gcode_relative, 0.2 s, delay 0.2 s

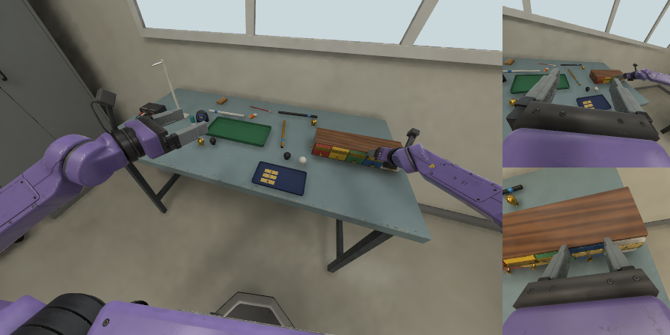R 710 -469 91, 77 -17 -61, -21 -98 1, 64. L 470 204 349, 81 -59 -7, -58 -81 5, 94. Base. Camera 129 10 572, 68 8 -73, 12 -99 0

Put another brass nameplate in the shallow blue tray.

T1 G91 G1 X0.5 Y-0.2 Z-0.2
